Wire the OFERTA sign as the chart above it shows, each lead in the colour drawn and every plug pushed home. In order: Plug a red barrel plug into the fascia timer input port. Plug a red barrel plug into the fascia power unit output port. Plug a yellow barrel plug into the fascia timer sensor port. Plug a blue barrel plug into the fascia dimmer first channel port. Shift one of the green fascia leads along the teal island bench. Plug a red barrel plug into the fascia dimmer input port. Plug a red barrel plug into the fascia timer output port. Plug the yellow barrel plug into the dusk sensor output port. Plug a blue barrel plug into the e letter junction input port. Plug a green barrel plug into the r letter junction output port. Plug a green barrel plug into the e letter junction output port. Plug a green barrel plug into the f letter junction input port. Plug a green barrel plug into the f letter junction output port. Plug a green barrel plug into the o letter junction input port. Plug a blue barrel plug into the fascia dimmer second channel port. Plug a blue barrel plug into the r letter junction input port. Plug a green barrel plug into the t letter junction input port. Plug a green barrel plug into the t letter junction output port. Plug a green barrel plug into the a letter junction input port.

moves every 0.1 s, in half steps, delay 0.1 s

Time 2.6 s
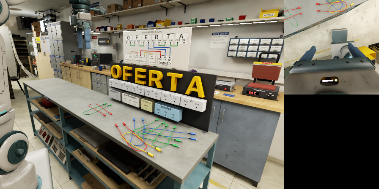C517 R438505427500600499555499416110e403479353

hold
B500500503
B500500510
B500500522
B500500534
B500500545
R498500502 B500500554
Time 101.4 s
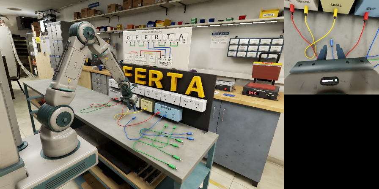C517 R486610503522590538587500451031e435489440

hold
R502504502500498500500
R500500500
hold
R500502500
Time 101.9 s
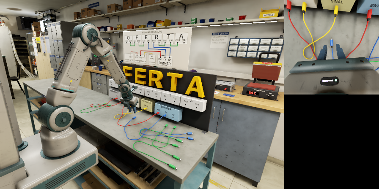C517 R487612504521590538587500451031e437490441

R501516504
R505532509498502502500
R506544513
R508546513
R509540511
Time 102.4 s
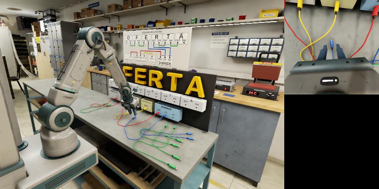C517 R488620506521591536587500451031e443494445

R507534509
R503526508
R503520506
hold
hold
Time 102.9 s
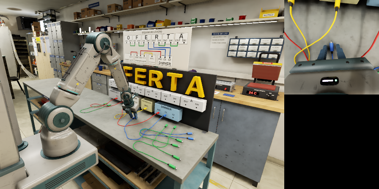C517 R489626508521591537587500450031e449499447

hold
R500500500500500500491
hold
hold
hold
R500500500500500500479
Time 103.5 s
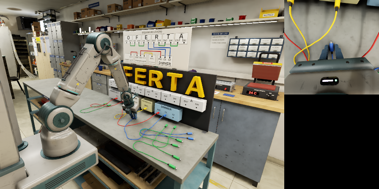C517 R489626508521591537587500450022e449499447

hold
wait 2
R499490496
R495474491
R490452483500502500500
R483432474500504500500
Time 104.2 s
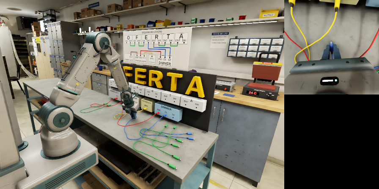C517 R488623507521591537587500450012e445495445

R477414473500508500500
R474402480500510500500
R478402501500512500500
R486408528498512500500
R496420556498512500500
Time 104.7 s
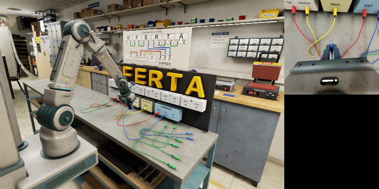C517 R483601503524590535583500444012e422486438

R505432579500512498500e457510536
R512444590500514498500
R513450595500512500500
R522468588500510500500
R534498573502508498500
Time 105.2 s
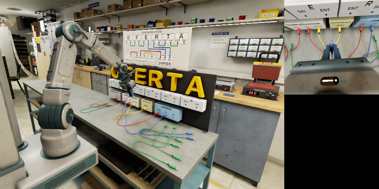C517 R485585524528591532576499435012e415491451

R539518556
R535520541
R523510523
R511504510
R502500502
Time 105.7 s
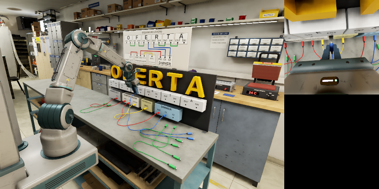C517 R493588535530590531574499433012e419497460

hold
hold
R509500505498500502500
R517500508
R518500513498500502500
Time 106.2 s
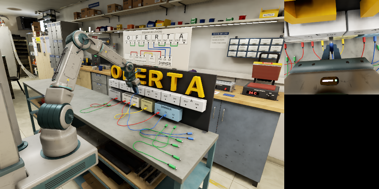C517 R494588536529591531575499433012e421498461

R515500512
R513498512
R512500514
R516500518
R517500521
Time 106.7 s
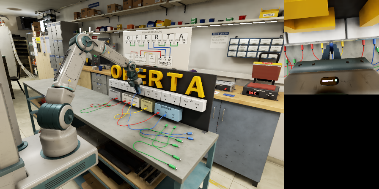C517 R497588539528591529574499433012e423501464

R516500518
hold
R503500505
R496500497
hold
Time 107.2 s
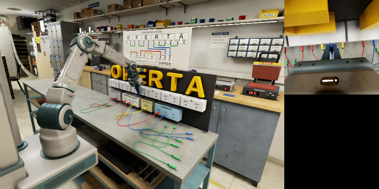C517 R498588540529591530575499433012e423501464

R496500497
hold
hold
R496500497500500502518
hold
hold
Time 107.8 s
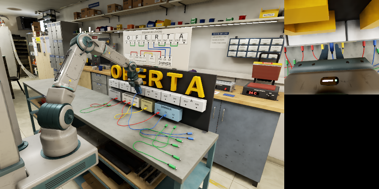C517 R498588539528591530575499433030e423500464

hold
R499490496
R493472489
R496460467500504500500
R508462441500508500500
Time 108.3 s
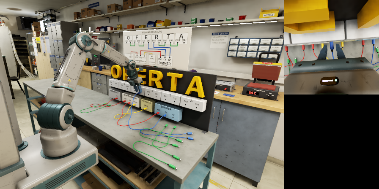C517 R497584537529591530574499433030e422498461

R529478419500518500500
R545500407500526500500e493484475
R553518408500534500500e495494489
R552522414500538500500
R552520416500540500500
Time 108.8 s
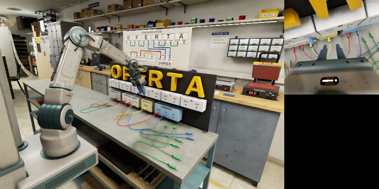C517 R507584515535591523556499417030e421494455

R552518416498540498500
R550518418498540498500
R548518418500540500500
R550518418500540500500
R550518416500540500500
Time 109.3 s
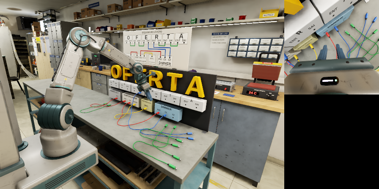C517 R519588494541591510525499403030e423495456

R550520418498538500500
R550518418500538498500
R550520418500540498500
R548520418500540500500e526528530
R546522417498540500500e532532531
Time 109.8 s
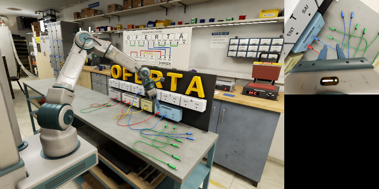C517 R531593473543590495491499400030e429500462

R547522420500540500500e537532527
R547524420500540498500e543534522
R548528418500538498500e550536521
R546536417498536500500
R548544416500534500500
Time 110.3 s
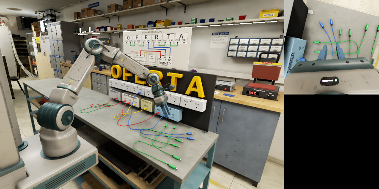C517 R543600453539590481458499409030e440509467

R544558425500528500500
R536568442500520500500
R525566463
R517556480
R509536491500500498500
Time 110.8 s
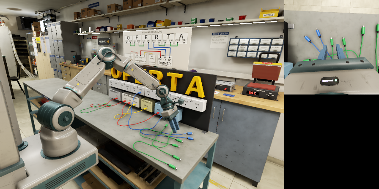C517 R551615439535590475445498417030e455518468

R504516499
hold
hold
hold
R505512495502500502500
R509526491503498506500
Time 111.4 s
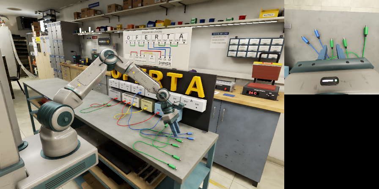C517 R552617439536590475445499417030e456520468

R514536488
R513534492
R507528495
R505520497
R502510498502500500500
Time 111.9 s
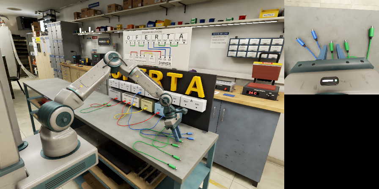C517 R554625437534591476445499416030e462523466

hold
R500500500
R500500500500500500491
hold
hold
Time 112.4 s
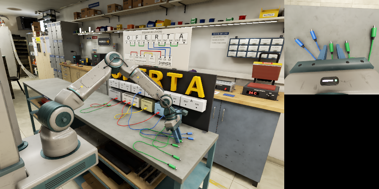C517 R554626437534591477445499416021e463523466

hold
R500500500500500500479
hold
hold
hold
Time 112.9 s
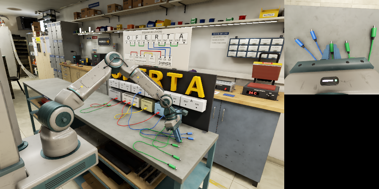C517 R554626437534591477445499416012e463523466

R500496500
R495480503
R491458509500498500500
R479432519500490500500
R468414530498482500500
R458410539498472500500
